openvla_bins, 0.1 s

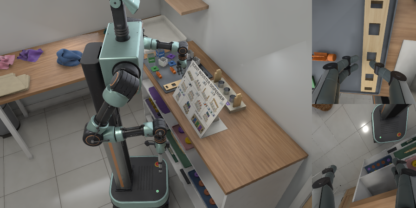R 31 297 1433, 6 78 62, 10 -63 77, 126, tips 0 -75 146, 12 74 147, -12 74 147. L 192 -218 1967, 5 69 73, 41 65 -64, 24, tips 0 21 145, 12 -20 146, -12 -20 147. Base. Camera 1315, -6 -71 -71

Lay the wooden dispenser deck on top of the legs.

128 128 128 128 128 128 255 128 128 128 128 128 128 128 128 128 128 128 128 128 128 128 49 128 128 128 128 128 128 128 128 128 128 128 128
